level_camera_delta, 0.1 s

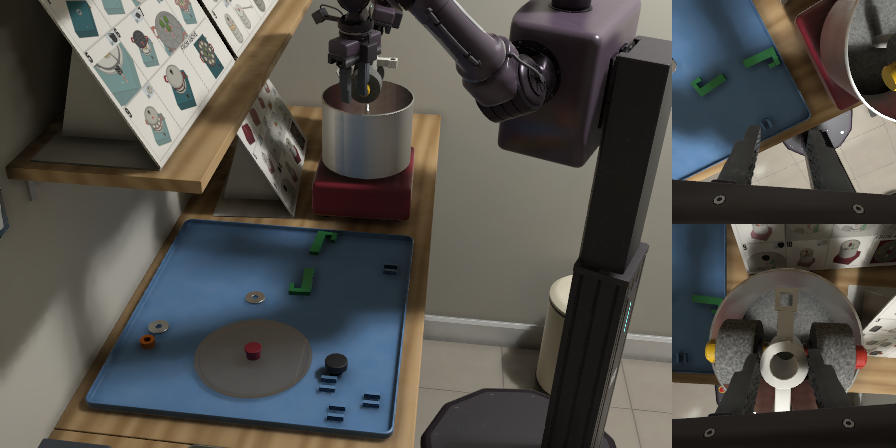R 77 639 1754, -25 97 -1, 1 1 100, 41. L 41 649 1561, 0 100 0, 66 0 75, 41. Base. Camera 1008, 0 52 85, 100 -1 0

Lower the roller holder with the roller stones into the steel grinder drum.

R501501500500500500490 L500500500500500500500 B500500500
